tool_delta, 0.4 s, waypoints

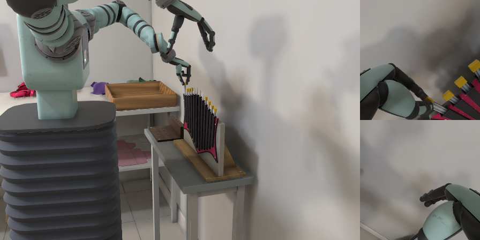R 23 98 928, 0 100 0, 99 0 14, 81, tips 13 -10 103, 18 89 104, 3 90 105. L 21 311 1551, 11 99 -7, -94 8 -34, 0, tips 14 -31 105, 14 -45 105, 6 -38 55. Base. Camera 581, 0 29 96, 100 0 0

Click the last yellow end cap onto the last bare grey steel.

R500500500t500500500 L501500518t501495498i501506498m500500500 B500500500
